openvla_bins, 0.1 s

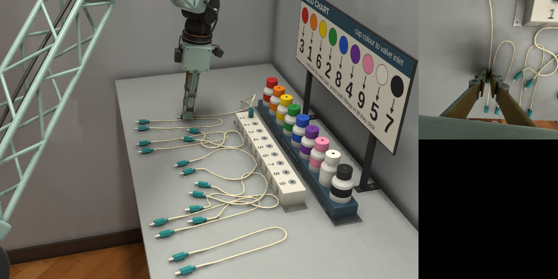R -67 -91 1545, -13 85 52, 13 53 -84, 13. Base. Camera 1630, -1 -84 -54

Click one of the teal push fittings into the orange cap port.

128 121 123 128 129 126 0 128 128 128
